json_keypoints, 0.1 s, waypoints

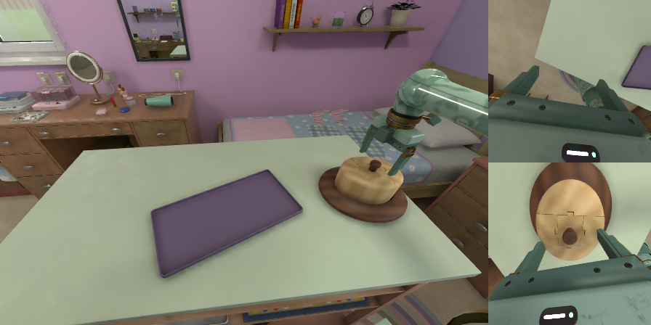R 428 -559 1008, 1 0 -100, -100 6 -1, 100. L 490 417 1113, 0 0 -100, 0 -100 0, 110. Base. Camera 150 -29 1372, 72 -26 -65, -34 -94 0
{"right": {"points": [426.6, -559.0, 1127.9, 487.6, -562.3, 1008.5, 368.2, -555.1, 1007.3]}, "left": {"points": [490.5, 417.0, 1233.0, 490.3, 352.0, 1113.0, 490.4, 482.0, 1113.1]}, "base": [0.0, 0.0, 0.000]}

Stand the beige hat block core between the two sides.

{"right": {"points": [411.4, -545.9, 1201.2, 472.4, -549.3, 1081.8, 353.0, -542.2, 1080.5]}, "left": {"points": [490.6, 417.2, 1233.2, 490.5, 352.2, 1113.2, 490.5, 482.2, 1113.2]}, "base": [0.1, -0.1, 0.000]}
